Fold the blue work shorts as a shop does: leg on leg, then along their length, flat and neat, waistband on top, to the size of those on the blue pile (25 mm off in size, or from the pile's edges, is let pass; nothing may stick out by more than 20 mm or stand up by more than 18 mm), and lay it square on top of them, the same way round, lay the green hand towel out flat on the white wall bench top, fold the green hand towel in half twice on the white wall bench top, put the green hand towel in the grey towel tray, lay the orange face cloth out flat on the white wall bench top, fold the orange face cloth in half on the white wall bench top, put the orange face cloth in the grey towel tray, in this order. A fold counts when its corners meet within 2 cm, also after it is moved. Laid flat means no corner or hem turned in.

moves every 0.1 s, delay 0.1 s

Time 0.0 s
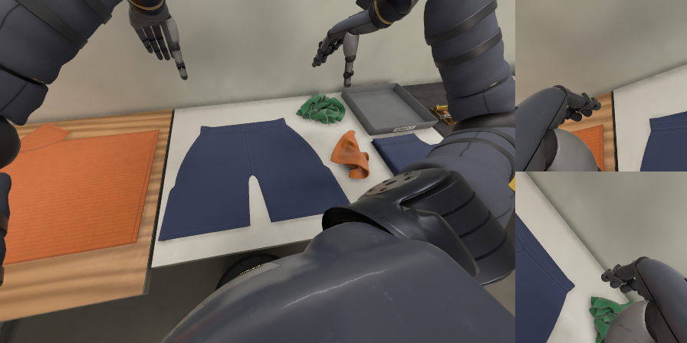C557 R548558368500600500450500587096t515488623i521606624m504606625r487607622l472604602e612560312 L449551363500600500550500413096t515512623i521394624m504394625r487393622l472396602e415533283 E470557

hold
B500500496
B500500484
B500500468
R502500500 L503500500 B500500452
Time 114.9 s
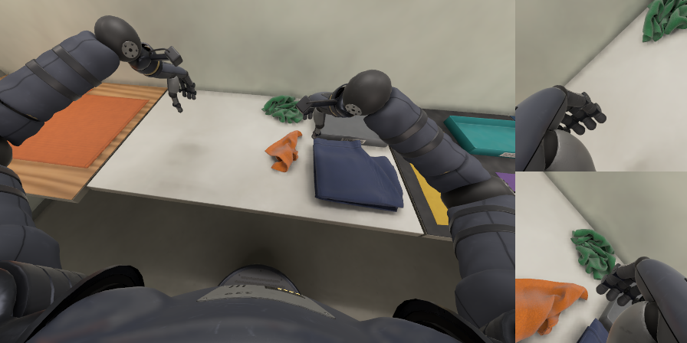C554 R540585355501599516484484597060t514509624i521584625m504584625r487585621l472587609e607576292 L441579377500600500473500404060t514491624i521416625m504416626r487416621l472413609e380550293 E506554

R498500500 L499500499 B500500565
L499500499 B500500571
R499499500 B500500575
B500500577
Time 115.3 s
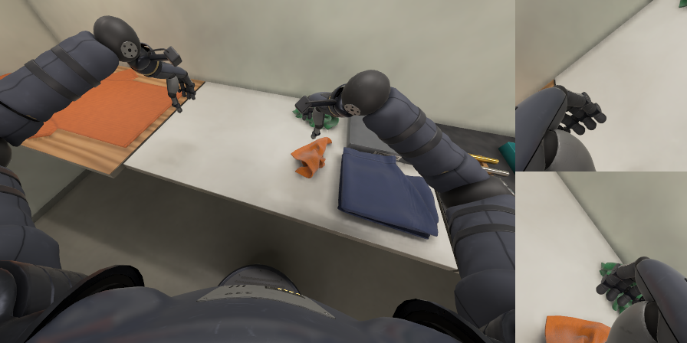C554 R539585355501599516484484597060t514509624i521584625m504584625r487585621l472587609e606576293 L441579377500600500473500404060t514491624i521416625m504416626r487416621l472413609e379550292 E506554

B500500577
B500500576
B500500572
B500500566
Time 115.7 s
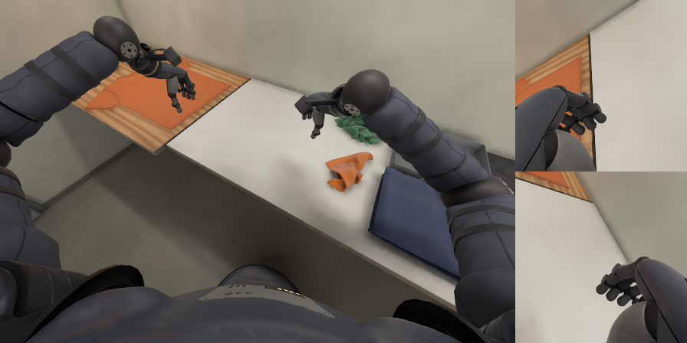C554 R539585355501599516484484597060t514509624i521584625m504585625r487585621l472587609e606576293 L441579377500600500473500404060t514491624i521416625m504416626r487416621l472413609e379550292 E506554

B500500558
B500500549
B500500538
R502500499 B500500526
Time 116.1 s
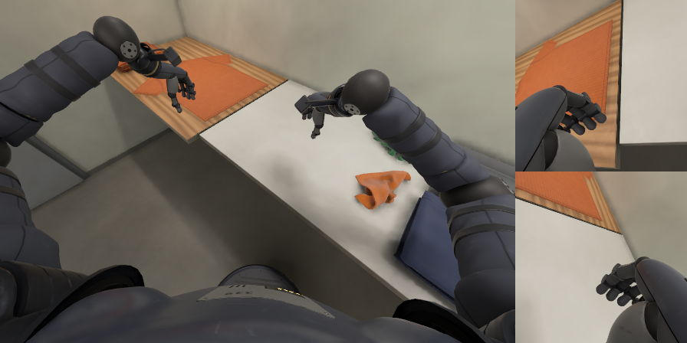C554 R539585355502599516484484597060t514509624i521584625m504585625r487585621l472587609e607576291 L441579377501600500473500404060t514491624i521416625m504416626r487416621l472413609e381550294 E506554

L502500500 B500500514
R503500500 L503499501 B502500501
R502500500 B506500487
R501501501500500500500 B513500473
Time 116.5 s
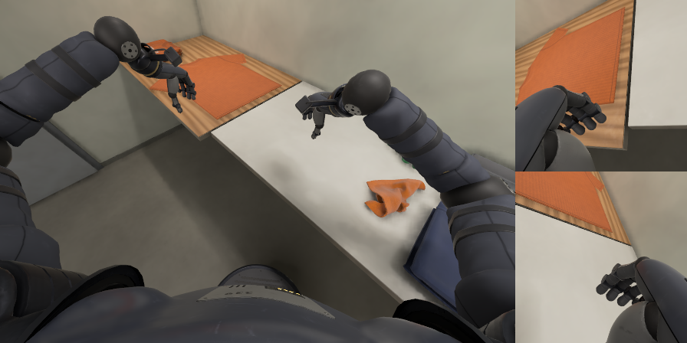C554 R540584355502599516484484597060t514509624i521584625m504585625r487585621l472587609e609576290 L441579377501600500473500404060t514491624i521416625m504416626r487416621l472413609e383550298 E506554

R502501501 L502501502 B520499460
B526499449
L503501502 B531498440
R502501500 B535498433
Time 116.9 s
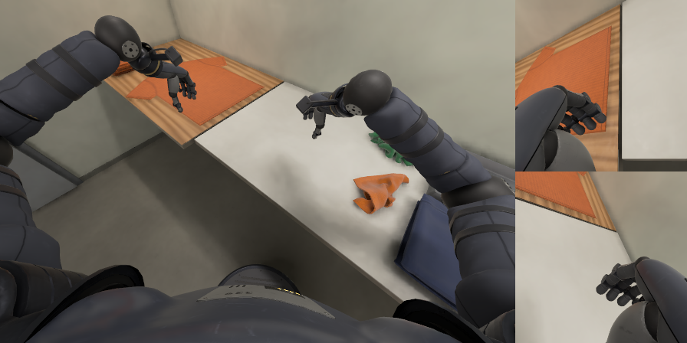C554 R540585355502599516484484597060t514509624i521584625m504585625r487585621l472587609e611576288 L442579377501600500473500404060t514491624i521416625m504416626r487416621l472413609e384550301 E506554

L502500500 B538498428
B539497426
B539497424
B538497427
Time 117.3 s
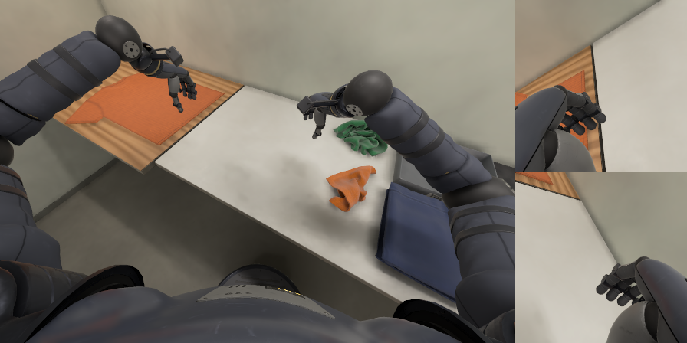C554 R540585354502599516484484597060t514509624i521584625m504585625r487585621l472587609e611576288 L442580377501600500473500404060t514491624i521416625m504416626r487416621l472413609e385550301 E506554

L501499499 B535498434
R500499499 B531498441
B526498450
B520499461
